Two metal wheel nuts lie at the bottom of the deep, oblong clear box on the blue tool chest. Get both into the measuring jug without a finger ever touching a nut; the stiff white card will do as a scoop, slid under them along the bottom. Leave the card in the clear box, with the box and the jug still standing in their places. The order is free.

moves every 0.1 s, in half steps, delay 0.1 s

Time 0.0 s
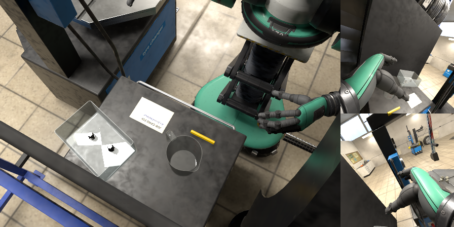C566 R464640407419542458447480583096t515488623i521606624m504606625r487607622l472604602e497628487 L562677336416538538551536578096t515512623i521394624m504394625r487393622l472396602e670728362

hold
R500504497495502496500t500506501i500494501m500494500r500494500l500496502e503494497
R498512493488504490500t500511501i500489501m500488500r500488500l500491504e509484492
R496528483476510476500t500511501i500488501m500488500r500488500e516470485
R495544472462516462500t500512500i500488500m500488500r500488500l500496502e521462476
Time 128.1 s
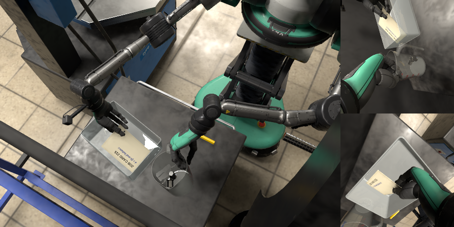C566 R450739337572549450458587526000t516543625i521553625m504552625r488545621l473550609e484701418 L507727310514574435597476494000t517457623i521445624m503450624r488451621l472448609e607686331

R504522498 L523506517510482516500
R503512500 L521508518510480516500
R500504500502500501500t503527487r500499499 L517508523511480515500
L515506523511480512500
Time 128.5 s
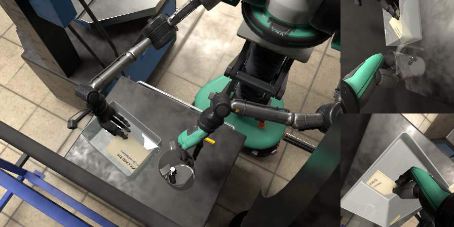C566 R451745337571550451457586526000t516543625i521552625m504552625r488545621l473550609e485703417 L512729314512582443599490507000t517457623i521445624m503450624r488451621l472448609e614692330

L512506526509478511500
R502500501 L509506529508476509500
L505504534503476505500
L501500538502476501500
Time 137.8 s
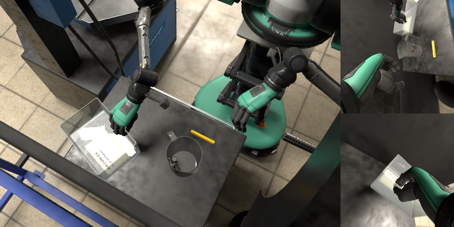C566 R454738340487598484437479425000t517546620i519558624m505557624r488556621l473557609e475698452 L552699332509586450599497513036t515479624i521428625m504428626r488428621l472426609e643687324

R497500500
hold
hold
R499500502500494500500
R499500502500490500500
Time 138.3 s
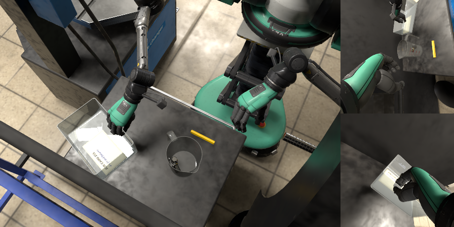C566 R453738340487598484437479425000t517546620i519558624m505557624r488556621l473557609e475698453 L552699332509586450599497513036t515479624i521428625m504428626r488428621l472426609e643687324

R497500503500488500500i500476488r500499500l500499500
R499500504500488500500
R499500504500488500500t502526484m500492496r501496499
R500500503500490500500t501521489i499481492m500494497r500497499
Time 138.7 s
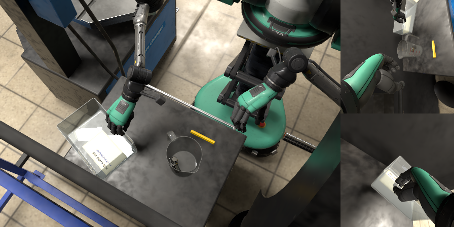C566 R453738341488598483445479419000t518546620i521558625m505556624r488554621l473556609e475697455 L552699332509586450599497513036t515479624i521428625m504428626r488428621l472426609e643687324

R499500502t500507497i499493498m500498499r500500499
Rt499500500i499500500m500501500r500502500l500501500
Rt499499500i499501500m500502500r500503501l500502500
Rt499498500i500501500m500502500r500504501l500503500
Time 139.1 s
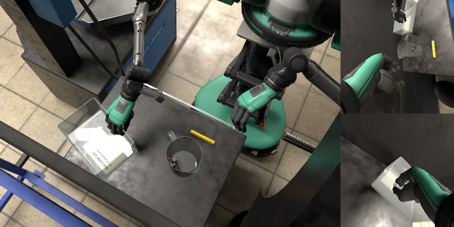C566 R453738341489598482447479418000t518545621i521560625m504557624r488554620l473557609e475696456 L553699332509586450599497513036t515479624i521428625m504428626r488428621l472426609e643687324

Ri500502500m500503500r500504500l500503500
Rt499491501i500505500m500506501r500508500l500508500
Rt498480503i500512500m500512501r500513501l500510501
Rt498481503i500510500l500511501
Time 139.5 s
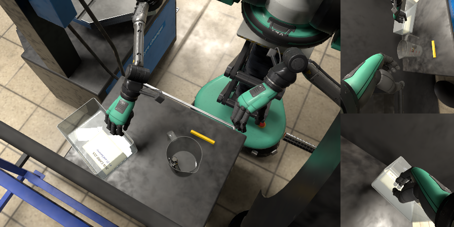C566 R453739341489598482447479418009t517539621i520564625m504562624r488561621l473563609e475696456 L552699332509586450599497513036t515479624i521428625m504428626r488428621l472426609e643687324

Ri500505500r500508500l499508500
hold
Rm500501500
Rl500501500
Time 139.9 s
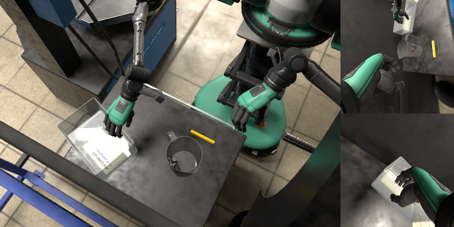C566 R453738341489598482447479418033t515523624i520572625m504571625r488572621l472573609e475696456 L552699332509586450599497513036t515479624i521428625m504428626r488428621l472426609e643687324

R500492500
R500484500
R500468500
R502456501
R504448501e493478499
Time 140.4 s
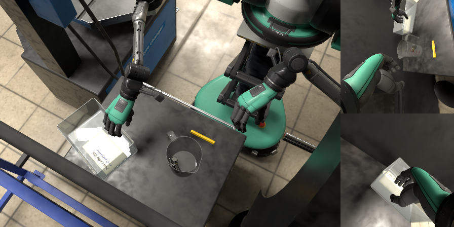C566 R453735341488598482447479418033t515523624i520571625m504571625r488572621l472574609e474695455 L552699332509586450599497513036t515479624i521428625m504428626r488428621l472426609e643687324

R510444503
R524444512
R539448523
R549448529
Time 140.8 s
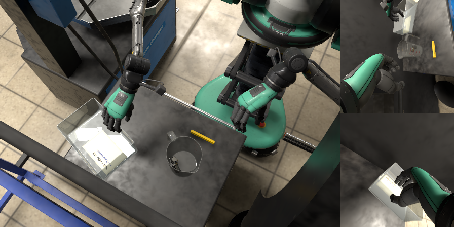C566 R455724343488598482447479418033t515523624i520571625m504571625r488572621l472574609e473691457 L552699332509586450599497513036t515479624i521428625m504428626r488428621l472426609e643687324

R556450533
R559452532
R555456531
R540468524
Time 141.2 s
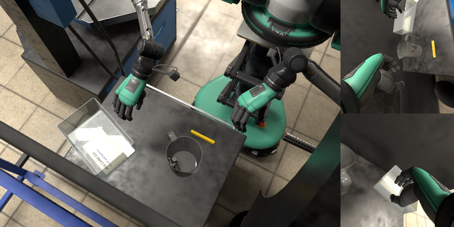C566 R467714349488598482447478418033t515523624i520571625m504571625r488572621l472574609e473686462 L552699332509586450599497513036t515479624i521428625m504428626r488428621l472426609e643687324

R527480515
R513490506
hold
R500500500
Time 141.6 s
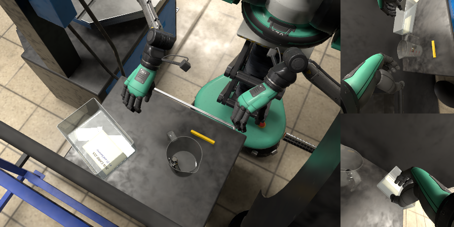C566 R473709353488598482447479418033t515523624i520571625m504571625r488572621l472574609e473684464 L552699332509586450599497513036t515479624i521428625m504428626r488428621l472426609e643687324

hold
hold
hold
hold
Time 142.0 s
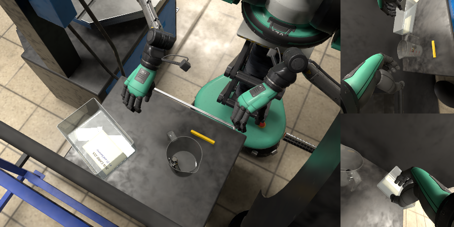C566 R473709353488598483447479418033t515523624i520571625m504571625r488572621l472574609e473684464 L552699332509586450599497513036t515479624i521428625m504428626r488428621l472426609e643687324

hold
hold
hold
hold
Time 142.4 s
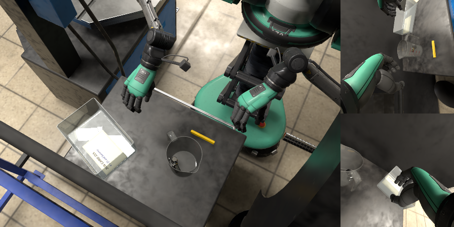C566 R473710353488598483447479418033t515523624i520571625m504571625r488572621l472574609e473684464 L552699332509586450599497513036t515479624i521428625m504428626r488428621l472426609e643687324

done
